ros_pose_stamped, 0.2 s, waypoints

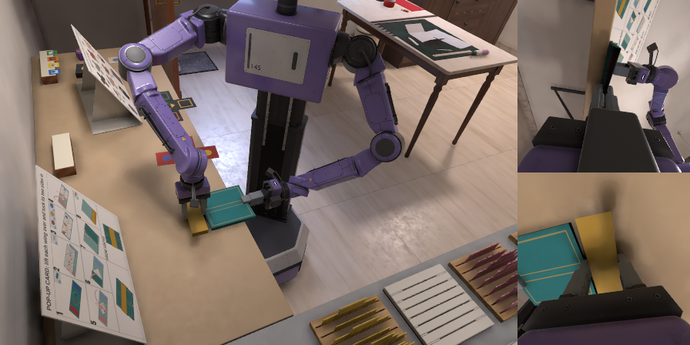R 495 -126 823, 0 0 -100, 62 -79 0, 49. L 380 7 806, 66 -75 0, 0 1 100, 6. Base. Camera 1204 221 1726, -72 -16 -68, -29 95 8
right_pose: {position: {x: 0.4953, y: -0.1262, z: 0.8232}, orientation: {x: 0.945, y: 0.326, z: 0.002, w: 0.001}}
right_gripper: {position: 0.0495}
left_pose: {position: {x: 0.3800, y: 0.0069, z: 0.8057}, orientation: {x: 0.660, y: 0.250, z: 0.247, w: 0.664}}
left_gripper: {position: 0.0063}
base: {forward: 0.0000, left: 0.0000, turn_left: 0.000}

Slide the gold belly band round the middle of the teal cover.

right_pose: {position: {x: 0.4917, y: -0.1220, z: 0.8226}, orientation: {x: 0.945, y: 0.327, z: 0.002, w: 0.000}}
right_gripper: {position: 0.0483}
left_pose: {position: {x: 0.3800, y: 0.0070, z: 0.8055}, orientation: {x: 0.660, y: 0.250, z: 0.247, w: 0.664}}
left_gripper: {position: 0.0005}
base: {forward: -0.0001, left: 0.0000, turn_left: 0.000}
